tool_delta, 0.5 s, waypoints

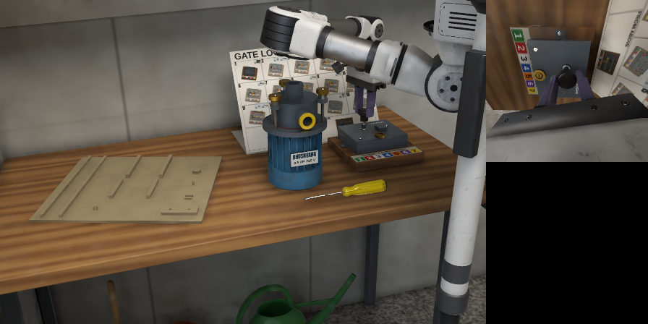R 309 542 1505, 0 100 0, -49 0 87, 34. Base. Camera 663, -2 41 91, 100 5 0

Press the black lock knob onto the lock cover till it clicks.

R501501511500500500466 B500500500
